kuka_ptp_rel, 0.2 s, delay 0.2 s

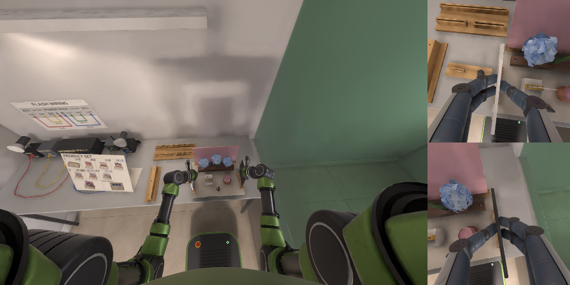R joints 9 -10 104 40 -72 67, 511 -227 984, 51 -12 -85, -8 -99 9, 0, tips 0 -9 144, 12 6 146, -12 7 146. L joints -9 -10 101 36 -62 81, 508 119 973, 49 8 -87, 5 -100 -6, 0, tips 0 8 145, 12 -8 146, -12 -8 145. Torso joints 833. Base. Camera 107 -5 1830, 60 -4 -80, -6 -100 0

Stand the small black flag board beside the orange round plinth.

L: PTP_REL {A1 0.01, A2 0.13, A3 -0.88, A4 0.27, A5 0.59, A6 -0.53}
